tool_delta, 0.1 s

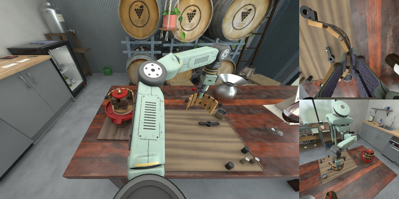R 316 375 495, 0 100 1, 18 -1 98, 9. Base. Head 0 40. Camera 554, 0 64 77, 100 0 0

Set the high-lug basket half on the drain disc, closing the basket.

R539472487501500530491
